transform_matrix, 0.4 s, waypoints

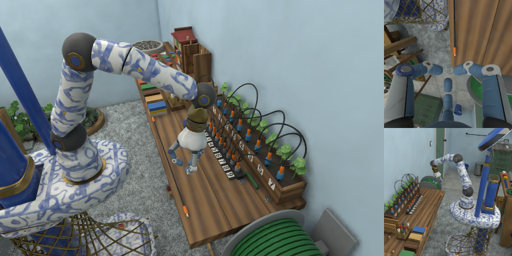R 410 -220 191, -27 -8 -96, 80 -57 -18, 23, tips 0 -20 132, 17 10 132, -17 10 133. Base. Camera 279 -726 750, 24 76 -61, 95 -32 -3
matrix: 0.530 0.802 -0.275 0.410 0.819 -0.568 -0.080 -0.220 -0.220 -0.183 -0.958 0.191; gripper: 0.023; thumb: 0.000 -0.020 0.132; index: 0.017 0.010 0.132; middle: -0.017 0.010 0.133
base: 0.000 0.000 0.000

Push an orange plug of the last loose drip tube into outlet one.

matrix: 0.172 0.983 -0.058 0.392 0.979 -0.177 -0.100 -0.263 -0.108 -0.040 -0.993 0.114; gripper: 0.024; thumb: 0.000 -0.020 0.133; index: 0.018 0.010 0.133
